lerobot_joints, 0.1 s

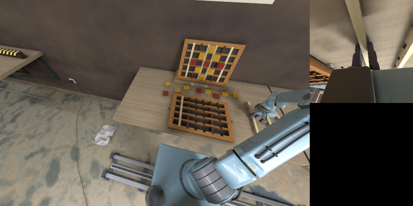R joints 49 51 15 87 -31 51 -38, 509 -373 18, 0 -1 -100, -4 -100 1, 13. Torso joints 529. Base. Camera 11 202 657, 57 14 -81, 24 -97 0
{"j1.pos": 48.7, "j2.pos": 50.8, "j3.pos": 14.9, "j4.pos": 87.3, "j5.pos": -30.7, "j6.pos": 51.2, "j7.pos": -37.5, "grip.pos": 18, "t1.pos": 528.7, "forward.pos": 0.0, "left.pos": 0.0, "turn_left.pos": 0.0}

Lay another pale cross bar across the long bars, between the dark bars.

{"j1.pos": 48.8, "j2.pos": 50.0, "j3.pos": 15.1, "j4.pos": 87.3, "j5.pos": -30.7, "j6.pos": 52.2, "j7.pos": -38.1, "grip.pos": 0, "t1.pos": 528.8, "forward.pos": 0.0, "left.pos": -0.1, "turn_left.pos": 0.0}
